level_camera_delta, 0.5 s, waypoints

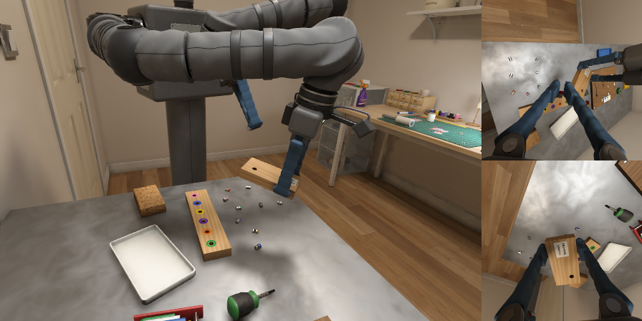R 107 252 477, -15 98 12, -43 5 -90, 59. L 40 177 622, 39 82 -42, 5 -47 -88, 8. Camera 413, 2 41 91, 100 -4 0

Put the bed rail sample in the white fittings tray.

R449445493498552520489 L446425450500546439498
